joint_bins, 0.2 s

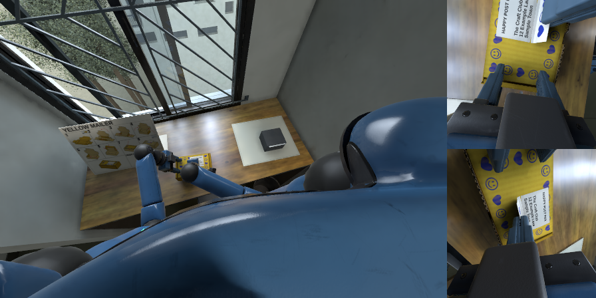R joints -49 -2 104 -21 -88 -34, 399 31 90, 43 -6 -90, 89 -14 43, 0. L joints 0 3 97 25 -102 -95, 440 121 76, -6 -42 -91, -99 17 -1, 55. Torso joints 709. Base. Camera 89 -20 865, 42 -14 -89, -31 -95 0

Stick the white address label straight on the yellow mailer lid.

128 128 127 128 128 128 55 128 128 127 128 128 128 150 128 128 128 128
